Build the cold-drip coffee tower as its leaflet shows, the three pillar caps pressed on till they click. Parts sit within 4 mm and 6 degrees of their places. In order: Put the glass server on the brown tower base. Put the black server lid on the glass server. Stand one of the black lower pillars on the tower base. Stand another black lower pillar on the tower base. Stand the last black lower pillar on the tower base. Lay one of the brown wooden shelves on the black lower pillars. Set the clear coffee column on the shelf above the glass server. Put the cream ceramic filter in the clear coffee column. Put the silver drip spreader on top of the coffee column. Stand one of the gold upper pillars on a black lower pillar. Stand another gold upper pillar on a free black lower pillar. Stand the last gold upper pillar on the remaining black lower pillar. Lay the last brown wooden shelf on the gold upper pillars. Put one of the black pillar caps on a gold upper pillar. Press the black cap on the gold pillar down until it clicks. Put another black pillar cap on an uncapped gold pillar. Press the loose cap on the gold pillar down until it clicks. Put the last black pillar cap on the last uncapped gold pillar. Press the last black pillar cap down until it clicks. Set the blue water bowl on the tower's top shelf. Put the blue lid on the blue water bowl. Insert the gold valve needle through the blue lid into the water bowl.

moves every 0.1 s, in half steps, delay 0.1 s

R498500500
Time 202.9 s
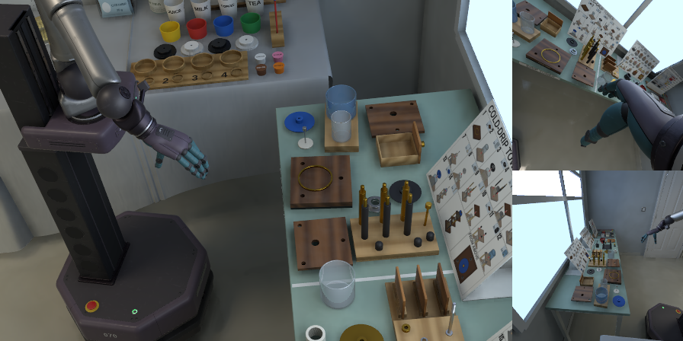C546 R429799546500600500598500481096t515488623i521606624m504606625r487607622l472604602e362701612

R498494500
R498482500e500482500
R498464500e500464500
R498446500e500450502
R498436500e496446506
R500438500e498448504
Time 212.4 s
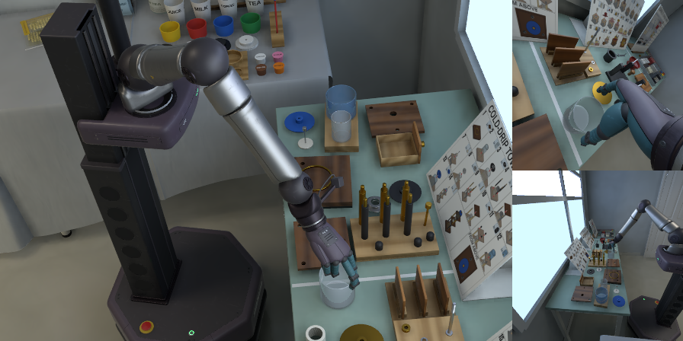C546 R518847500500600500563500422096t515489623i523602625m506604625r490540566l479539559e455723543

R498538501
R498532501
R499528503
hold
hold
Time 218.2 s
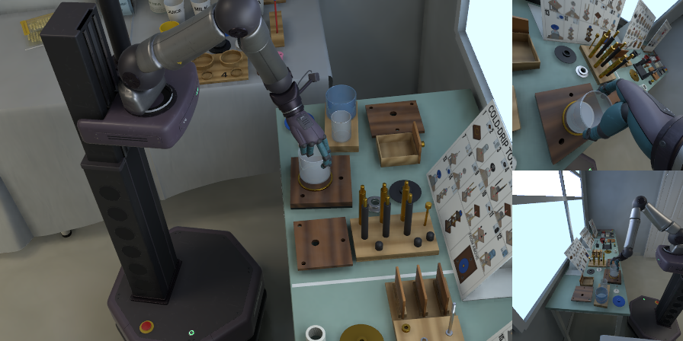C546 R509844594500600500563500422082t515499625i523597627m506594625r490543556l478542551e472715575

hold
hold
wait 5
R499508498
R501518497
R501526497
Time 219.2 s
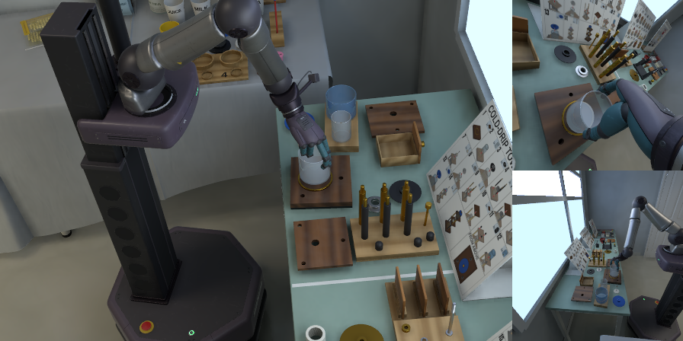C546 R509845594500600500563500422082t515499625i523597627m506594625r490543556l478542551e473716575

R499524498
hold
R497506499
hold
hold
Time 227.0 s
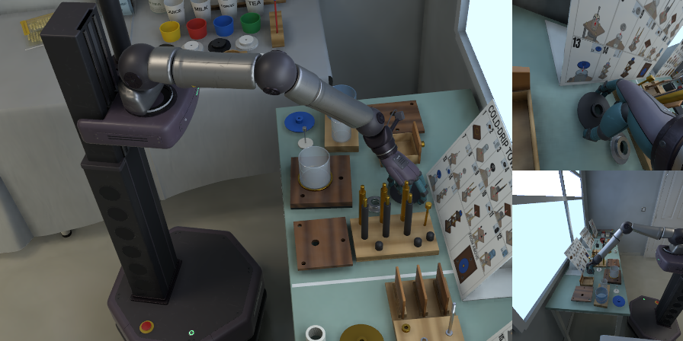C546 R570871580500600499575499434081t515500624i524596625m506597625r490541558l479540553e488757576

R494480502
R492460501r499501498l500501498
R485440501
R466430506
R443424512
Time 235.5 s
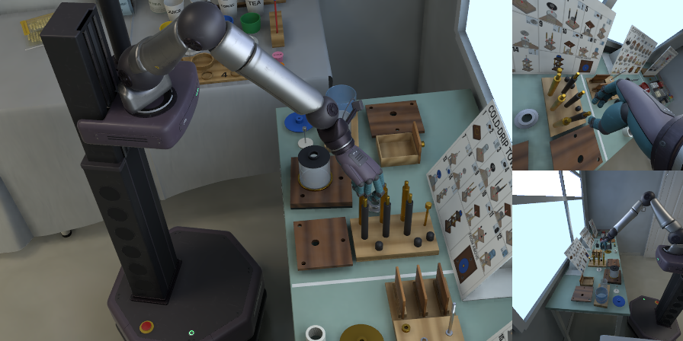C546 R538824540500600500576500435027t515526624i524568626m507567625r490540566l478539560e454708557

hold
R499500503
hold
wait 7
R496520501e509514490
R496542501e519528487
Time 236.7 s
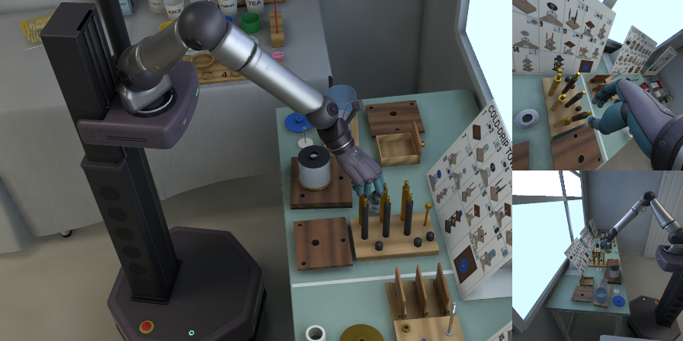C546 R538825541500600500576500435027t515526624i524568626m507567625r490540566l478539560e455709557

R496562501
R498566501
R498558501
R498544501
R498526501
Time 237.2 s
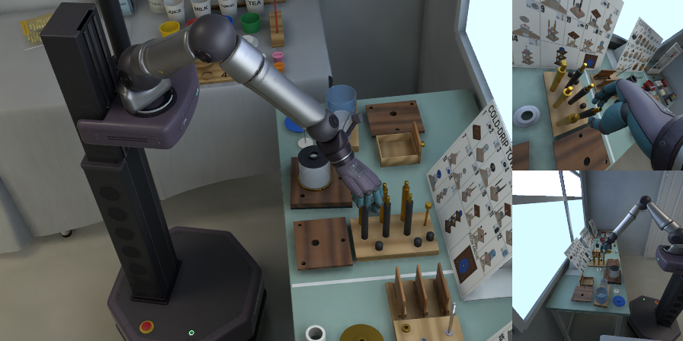C546 R538837541500600500576500435027t515526624i524567626m507567625r490540566l478539560e460717554

hold
hold
Rt500506500i500494500m500495500
hold
Rt500506500i500493500m500494500
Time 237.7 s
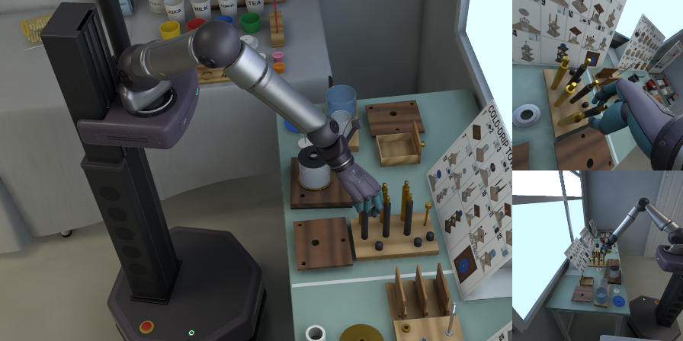C546 R538839541500600500576500435022t515528625i524565626m507565626r490540566l478539560e461718553

Rt500505500i500493500m500494500
Rt500504500i500493500m500494500
Rt500500499i500493500m500499500
Rt500504499i500497499m500498499
Rt501509497i499497498m499496498r500500498l501500498
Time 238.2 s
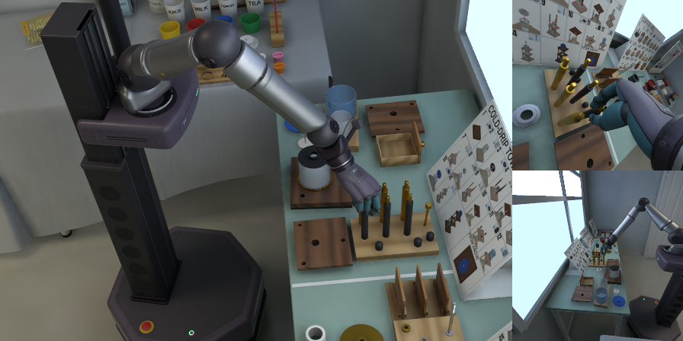C546 R538839541500600500576500435012t515531625i524557627m507560626r490540566l478539560e461718554

Rt501508498i499499498r500500497
Rm500497498r500500497l501500497
Rr500500497
Rr500500497l500500498
hold
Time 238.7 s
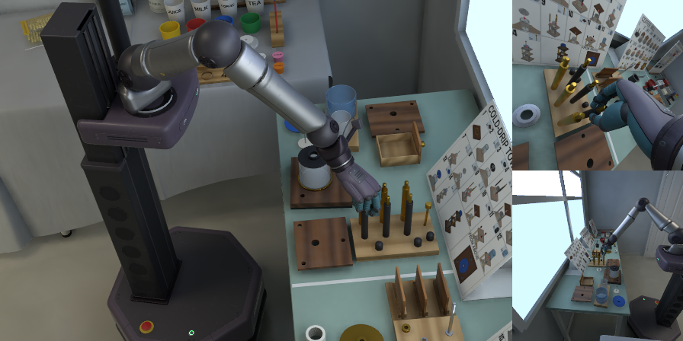C546 R538840541500600500576500435011t515533624i524557625m507560625r490540562l479539557e461718553

Rr500501498l500501498
hold
R498490501
R498474501
R498458501
R498444501
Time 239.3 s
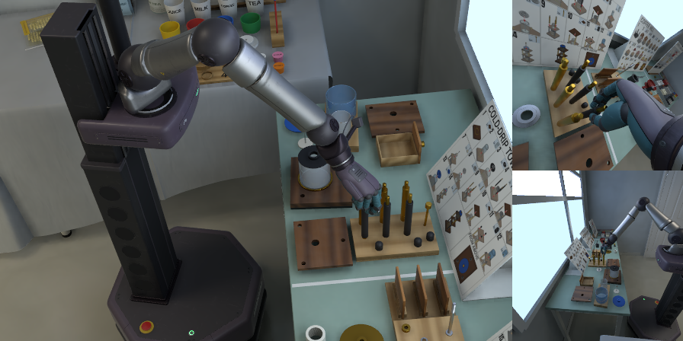C546 R538836541500600500576500435011t515533624i524557625m507560625r490541560l479540554e460715554

R498426501
R498406501t500507499i499497500m499495499r500501499l500500499
R489398506500502500500t500508498i499496499
R476406515500506500500r499501498l500501499
R452426532500512500500m500495498l500501499
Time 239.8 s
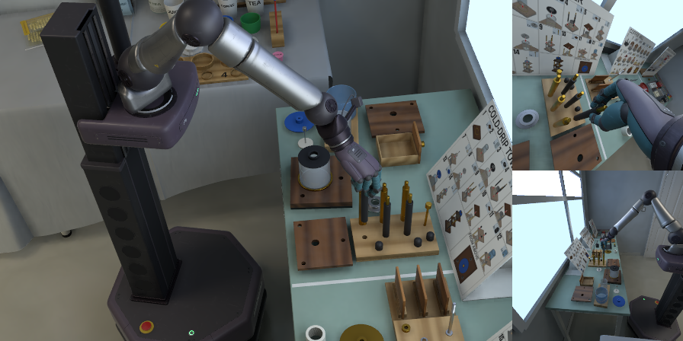C546 R537820541500600500575500434010t515533625i524557626m506560626r490542559l478540554e453707558

R427450551500520500500
R403468566501526502500
R391480575501530502500
R386484579501532502500
R384486581500532500500
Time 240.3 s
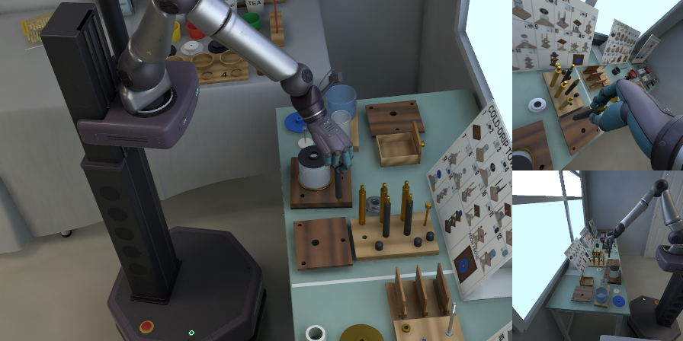C546 R518810555500600500561500421010t515533624i524556625m506560626r490542558l478541553e441691571

R396484590500532500500e462464554
R416484604500534500500
R445486619501534502500
R470486631501534502500
R486486639501532502500
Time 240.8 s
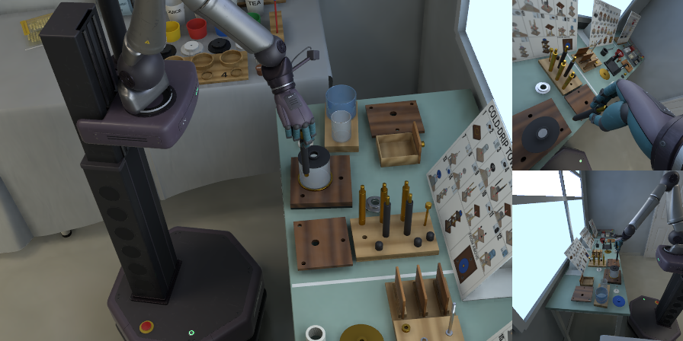C546 R502807578501600500540500408010t515533624i524556625m506560626r490542558l478541553e437686582

R493486642501532502500
R493490636501530502500
R493498623501528502500
R495520599501522502500
R497550569501516502500
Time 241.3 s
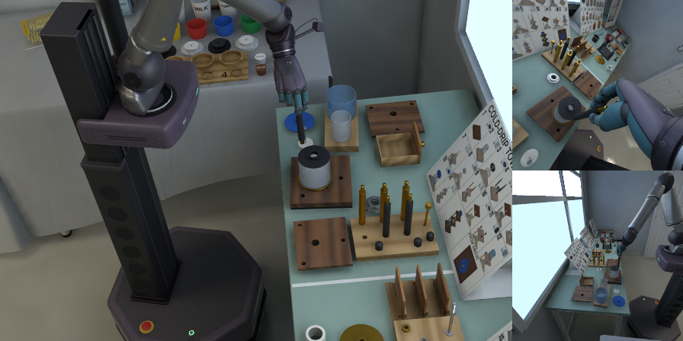C546 R501806605500600500520500402010t515533624i524556625m506560626r490542558l478541553e449690591

R497578539
R497594516
R497592503
R496576499
R497558499
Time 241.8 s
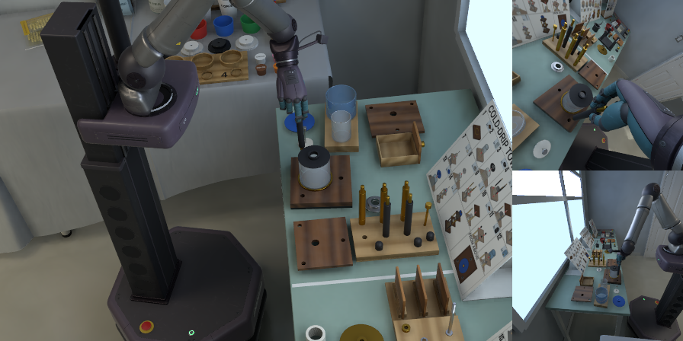C546 R501824610499600500516500401010t515533624i524556625m506560626r490542558l478541553e465702594

R497546499
R497532499
R497518499
hold
hold
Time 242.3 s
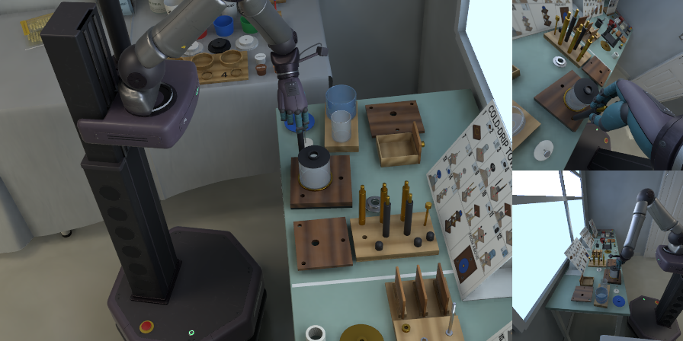C546 R501831610500600500516500401010t515533624i524556625m506560626r490542558l478541553e469706595

hold
hold
hold
R497498497
hold
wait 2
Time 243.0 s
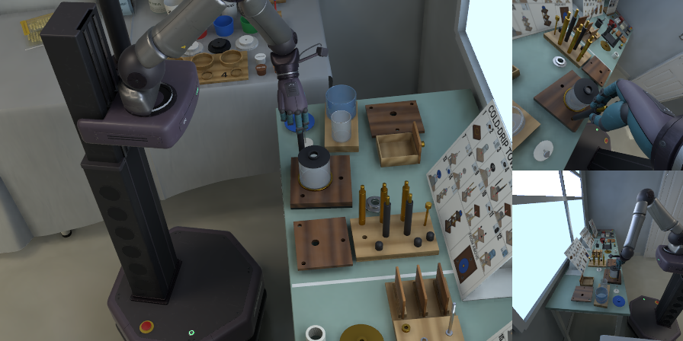C546 R501831610500600500516500401010t515533624i524556625m506560626r490542558l478541553e469706595

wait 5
R495508498
R492518496
R492526496
R495526498
hold
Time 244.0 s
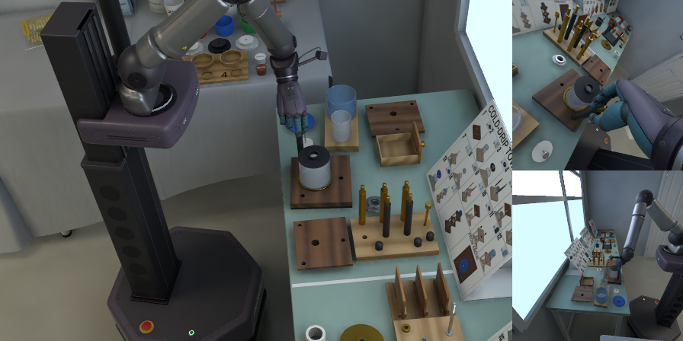C546 R500835610499600500516500401010t515533624i524556625m506560626r490542558l478541553e472708596

R497508499
hold
hold
hold
R501502497501500502500
R504506499500500506500
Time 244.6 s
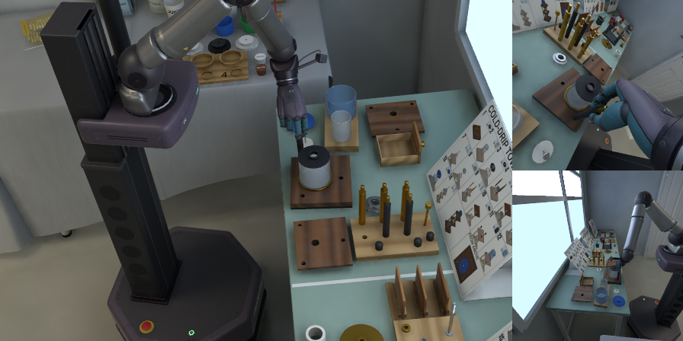C546 R500836610499600500516500401010t515533624i524556625m506560626r489542558l478541553e472709596

R504508499
R504510499t499506499i500498500m500496498
R502508499501500502500t500502500i500499500m500499500
Rt500499500i500501500m500501500
Rt500497500i500503500m500503500
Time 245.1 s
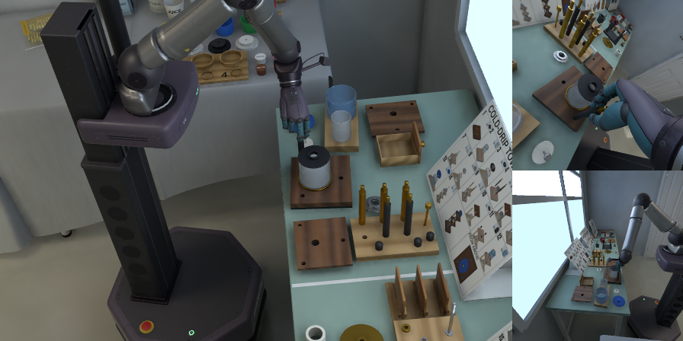C546 R501838610496600500516500401011t514532625i524557626m506560626r490542558l478541553e474711596

Rt500495500i500506500m500505500
Rt500494499i500510499m500506499r500500502l501498502
Rt501498500i500507500m500504500r500500504l501498503
Rm500501500l500499502
Rr500500503l500500502
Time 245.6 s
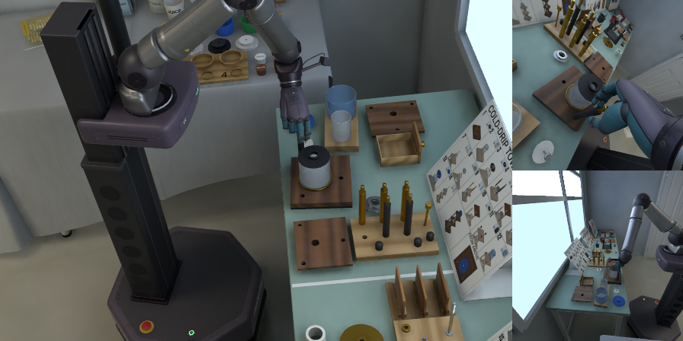C546 R501838610496600500516501401025t515527624i524566625m506567626r490542561l479539555e474712596

Ri500499500l500500502
Rr500500502
Rr500500502l500500502
hold
Rl501500502
Rr500499501
R497486499t500498500i500502500m500502500
R497466499
R501442496r500499501
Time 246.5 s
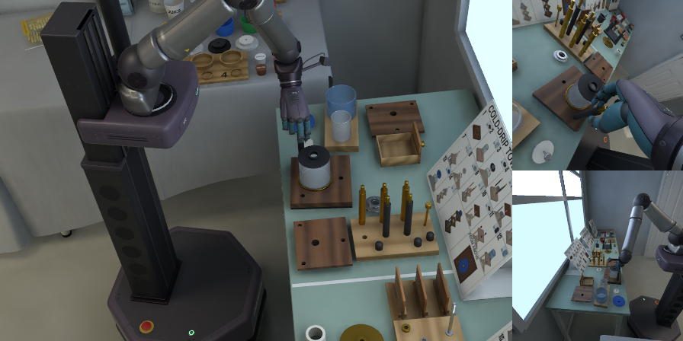C546 R501837610496600500516501401025t515527625i524567626m506567626r490541565l479539559e473710595

R503422490
R515416476500496500500
R529424456500490500500
R546442433499484498500
R561462415499480498500
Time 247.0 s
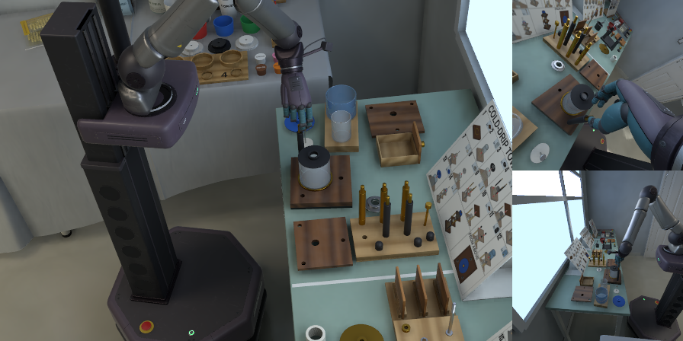C546 R504822605496600500519501402027t515526625i524568626m506568626r490540566l479539559e462700590

R570476403499478498500
R573486396501478497500
R573494394501478497500
R575500393501478497500
R575502395501478497500
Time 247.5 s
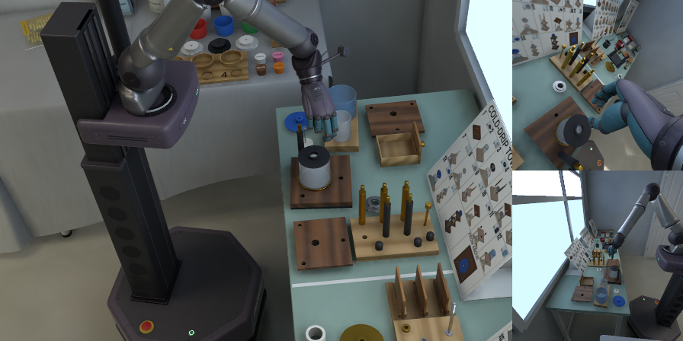C546 R520818584497600500535501406027t515526625i524568626m506568626r490540566l479539559e459700579

R575502395499478496500
R573504396499478496500
R573504396499476496500
R575506395501476497500
R575504395501478497500
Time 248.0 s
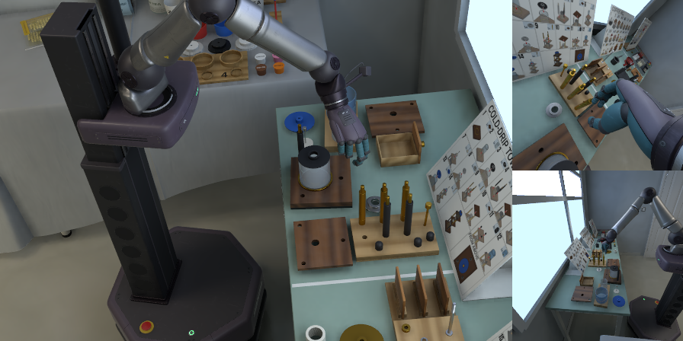C546 R536819562498600499550500413027t515526625i524568626m506568626r490540566l479539559e460705568

R571506401501480497500
R563510410501482496500
R549518429501484496500
R533528454
R517528477499494498500
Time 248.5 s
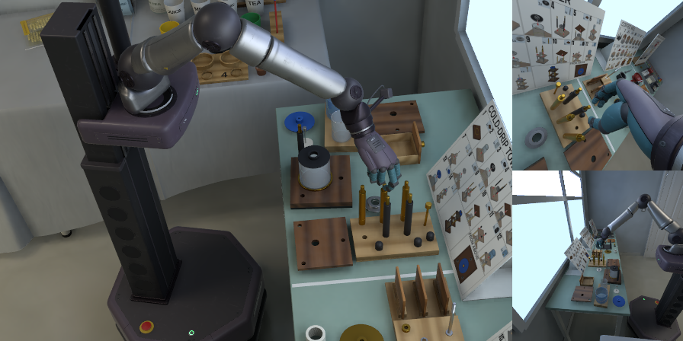C546 R550821543499600500562501421027t515526625i524568626m506568626r490540566l479539559e462715558

hold
R502506499
hold
hold
hold
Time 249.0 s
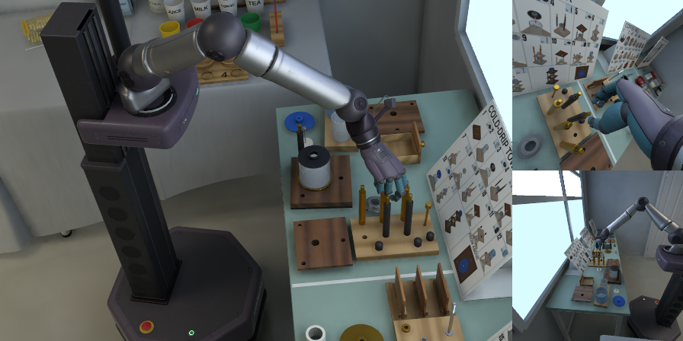C546 R552824541500600500563500422027t515526625i524568626m506568626r490540566l479539559e464717558

hold
R499500503
hold
hold
R498498501
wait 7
R496520501
R495542504
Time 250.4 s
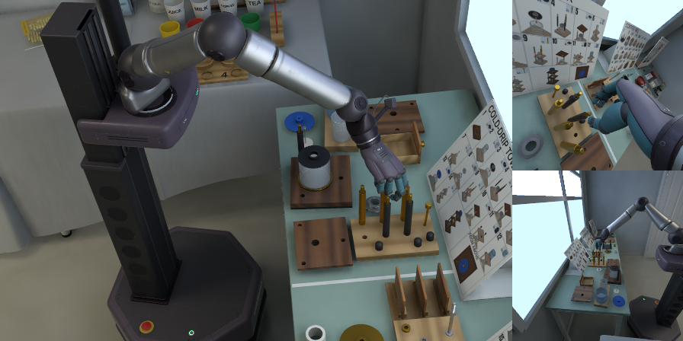C546 R552825541500600500563500422027t515526625i524568626m506568626r490540566l479539559e464717558

R495562504
R496566501
R496558499
R497544499
R498526501
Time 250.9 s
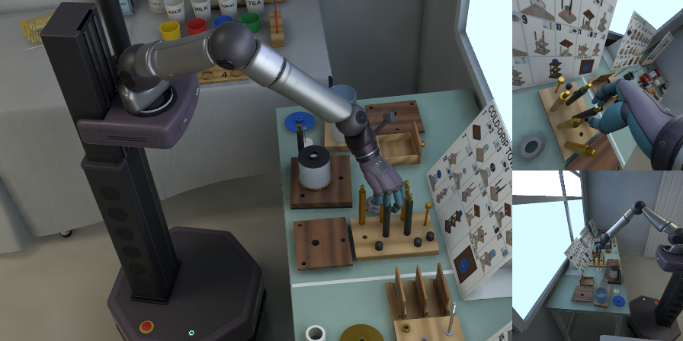C546 R552838541500600500563500422027t515526625i524568626m506568626r490540566l479539559e469724558

hold
hold
Rt500507500i500494500m500494500
hold
Rt500507500i500494500m500494500
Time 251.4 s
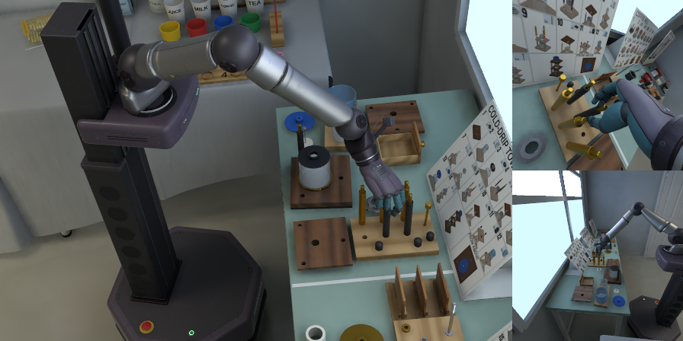C546 R552839541500600500563500422021t515529625i524565626m506565626r490540566l479539559e470725558

Rt500506499i500493499m500494499
Rt500506500i500494500m500494500
Rt500501500i500494500m500499500
Rt500504499i499499500m500498499
Rt501509496i499498498m500496497r500500497l500500498
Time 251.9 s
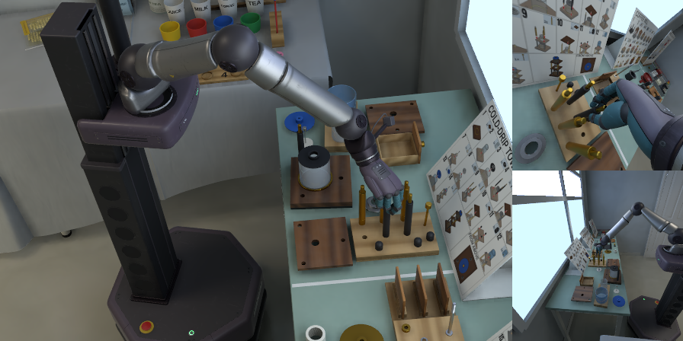C546 R552839541500600500563500422012t515532625i524557626m506561626r490540566l479539559e470725558

Rt501510497
Rt500507498r500500497l501500497
Rr500500497
Rl501500498
Rt500507498r500500497l500500498
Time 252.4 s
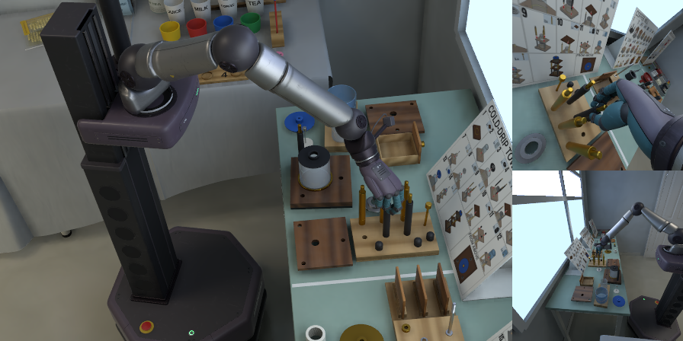C546 R552840541500600500563500422011t515534625i524558625m506560625r490540562l479539556e470725558

hold
Rr500501498l500501498
Rr500501498
R498496501t500508498l500501498
R498482501r500501499
R498468501
R497452499
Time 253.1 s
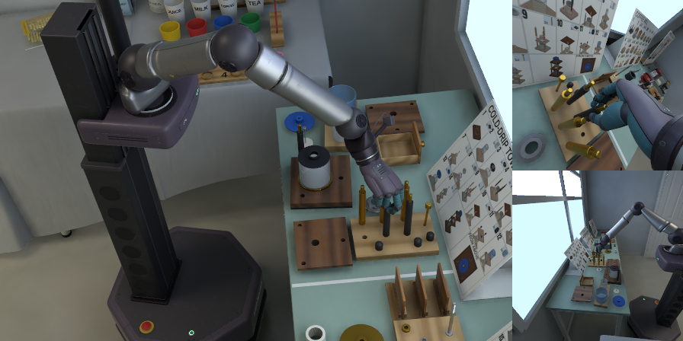C546 R552837541500600500563500422011t515534625i524559625m506561625r490541558l478541553e469723558

R491448499r500501499
R473452497500498500500
R452462496500494500500
R425474497500492500500
R405486506500488500500
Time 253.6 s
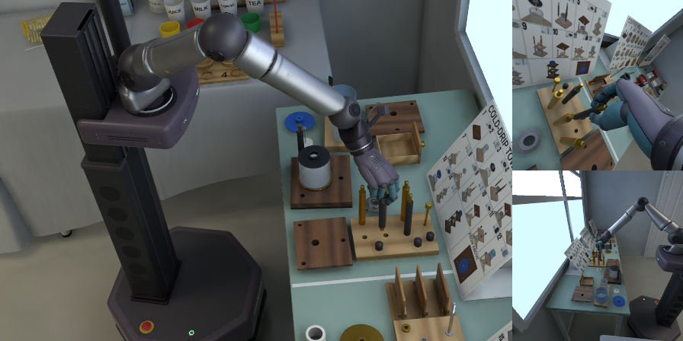C546 R545828541500600499565500424011t515534625i524559625m506561625r490542558l478541552e462714558

R390494531500486500500
R385496558503484501500
R389496582503484501500e454448520
R395496594501486502500e460458518
R401496603500486500500
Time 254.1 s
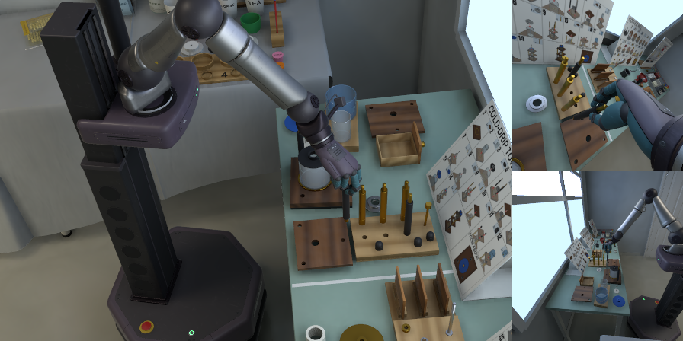C546 R522827553500600500573500431011t515534625i524559625m506561625r490542558l478541552e451702562

R403496604500486500500
R408496600500484500500
R415496596501486502500
R430502578501488502500
R447508559501492502500e503500501
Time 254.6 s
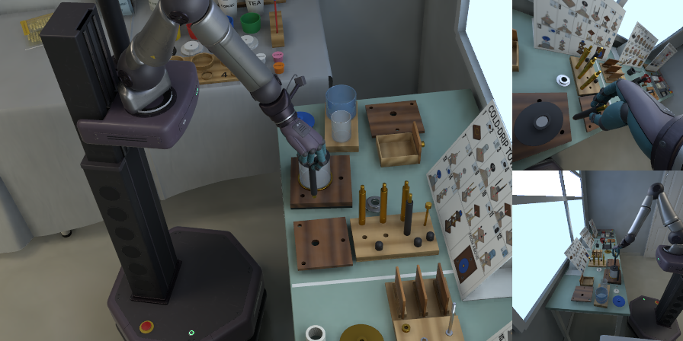C546 R505827572500600499579499439011t515534625i524559625m506561625r490542558l478541552e447697566

R467520537e515516488
R480526520e523524481
R491522510502498499500e519520487
hold
hold
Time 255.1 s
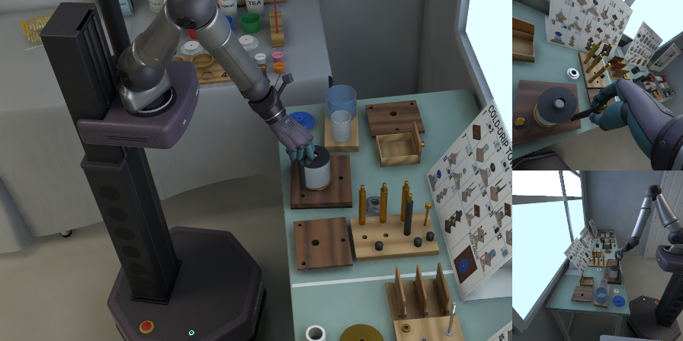C546 R499831579500600500581500441011t515534625i524559625m506561625r490542558l478541552e450700564

hold
R497498499
hold
hold
hold
R497498499
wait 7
R496510499
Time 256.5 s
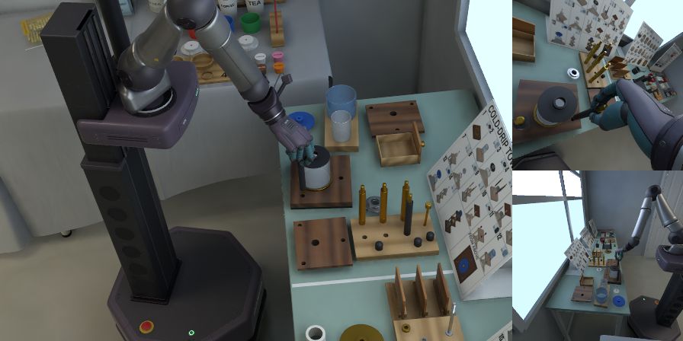C546 R499831579500600500581500441011t515534625i524559625m506561625r490542558l478541552e450700564

R493520498
R493526498
R496526499
hold
hold
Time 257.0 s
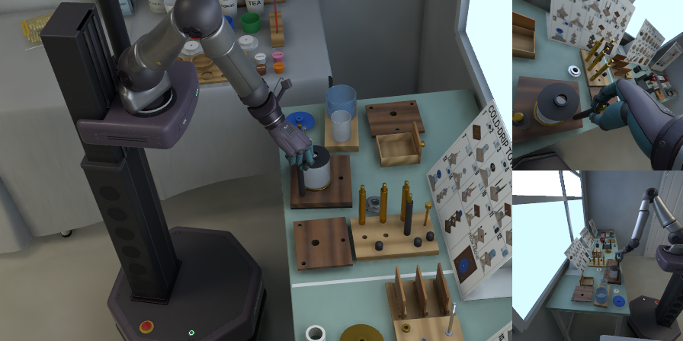C546 R499836579500600500581500441010t515534625i524558625m506561625r490542558l478541552e454704561

R497502499
hold
R497500499
hold
R498502501498500501500
R499506503
R501508504496500501500t500504499i500499500m500498499
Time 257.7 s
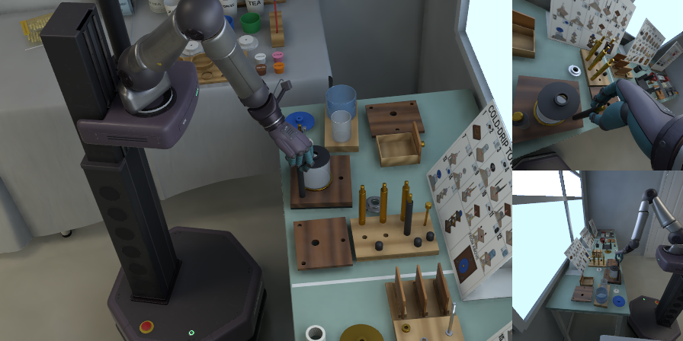C546 R499836578500600500581500441010t515534625i524558625m506561625r490542558l478541552e455705561

Rt500499500i500501500m500500501
Rt500498500i500502500m500502500
Rt500496500i500504500m500504500
Rt500494500i500506500m500506499r500500502l500500502
Rt500495500m500504500r500500503
